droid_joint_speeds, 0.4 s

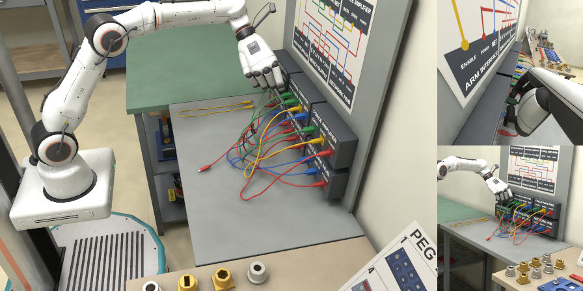R joints -21 32 65 -74 96 100, 783 87 158, 45 -3 -89, -4 -100 1, 7, tips 20 48 153, 25 88 157, 9 64 89, -14 62 79, -31 60 72. Torso joints 320. Base. Camera 428 -953 775, 11 78 -62, 99 -16 -3

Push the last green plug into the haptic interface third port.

[-0.03, -0.20, 0.22, -0.01, 0.01, 0.03, 0.96, 0.000, 0.000, 0.000, 0.000, 0.000, 0.000, 0.000, 0.000, 0.000, 0.003, 0.000, 0.000, -0.004, 0.000, 0.000, 0.000, 0.000, 0.000, 0.000]
